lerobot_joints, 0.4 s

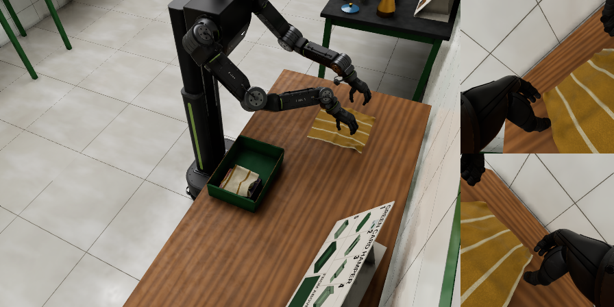R joints 48 8 -60 61 10 -54 49, 652 -30 887, 13 -3 -99, 99 10 13, 42, tips 12 12 105, 17 67 105, 3 67 105, -11 67 102, -23 68 92. L joints 34 15 -30 70 12 -55 27, 651 167 885, 9 -4 -99, -100 -1 -9, 41, tips 13 -12 105, 18 -66 105, 3 -67 105, -11 -67 102, -23 -69 92. Torso joints 830. Base. Camera 825 -1242 2075, -35 56 -75, 88 47 -7
{"right_j1.pos": 47.7, "right_j2.pos": 8.4, "right_j3.pos": -60.3, "right_j4.pos": 61.2, "right_j5.pos": 10.1, "right_j6.pos": -54.0, "right_j7.pos": 48.9, "right_grip.pos": 52, "right_thumb_x.pos": 12.3, "right_thumb_y.pos": 12.2, "right_thumb_z.pos": 104.6, "right_index_x.pos": 17.4, "right_index_y.pos": 66.6, "right_index_z.pos": 105.0, "right_middle_x.pos": 3.4, "right_middle_y.pos": 66.5, "right_middle_z.pos": 105.3, "right_ring_x.pos": -10.8, "right_ring_y.pos": 67.0, "right_ring_z.pos": 101.8, "right_little_x.pos": -23.3, "right_little_y.pos": 68.2, "right_little_z.pos": 91.7, "left_j1.pos": 33.6, "left_j2.pos": 15.5, "left_j3.pos": -29.9, "left_j4.pos": 70.4, "left_j5.pos": 12.2, "left_j6.pos": -54.7, "left_j7.pos": 27.0, "left_grip.pos": 51, "left_thumb_x.pos": 12.7, "left_thumb_y.pos": -12.5, "left_thumb_z.pos": 104.5, "left_index_x.pos": 17.5, "left_index_y.pos": -66.2, "left_index_z.pos": 105.5, "left_middle_x.pos": 3.0, "left_middle_y.pos": -66.6, "left_middle_z.pos": 104.9, "left_ring_x.pos": -11.0, "left_ring_y.pos": -66.6, "left_ring_z.pos": 101.9, "left_little_x.pos": -23.4, "left_little_y.pos": -68.6, "left_little_z.pos": 91.7, "t1.pos": 830.5, "forward.pos": 0.0, "left.pos": 0.0, "turn_left.pos": 0.0}

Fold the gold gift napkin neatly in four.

{"right_j1.pos": 43.2, "right_j2.pos": 10.2, "right_j3.pos": -58.6, "right_j4.pos": 67.6, "right_j5.pos": 9.3, "right_j6.pos": -60.3, "right_j7.pos": 54.1, "right_grip.pos": 52, "right_thumb_x.pos": 12.4, "right_thumb_y.pos": 11.9, "right_thumb_z.pos": 104.7, "right_index_x.pos": 17.4, "right_index_y.pos": 66.7, "right_index_z.pos": 105.0, "right_middle_x.pos": 3.4, "right_middle_y.pos": 66.6, "right_middle_z.pos": 105.2, "right_ring_x.pos": -10.3, "right_ring_y.pos": 66.2, "right_ring_z.pos": 102.3, "right_little_x.pos": -23.3, "right_little_y.pos": 68.2, "right_little_z.pos": 91.6, "left_j1.pos": 28.3, "left_j2.pos": 17.8, "left_j3.pos": -30.1, "left_j4.pos": 77.5, "left_j5.pos": 10.3, "left_j6.pos": -58.6, "left_j7.pos": 28.5, "left_grip.pos": 52, "left_thumb_x.pos": 12.7, "left_thumb_y.pos": -12.4, "left_thumb_z.pos": 104.2, "left_index_x.pos": 17.9, "left_index_y.pos": -65.6, "left_index_z.pos": 105.4, "left_middle_x.pos": 2.9, "left_middle_y.pos": -66.4, "left_middle_z.pos": 104.7, "left_ring_x.pos": -10.9, "left_ring_y.pos": -66.7, "left_ring_z.pos": 101.8, "left_little_x.pos": -23.4, "left_little_y.pos": -68.8, "left_little_z.pos": 91.7, "t1.pos": 830.5, "forward.pos": 0.1, "left.pos": 0.0, "turn_left.pos": 0.0}
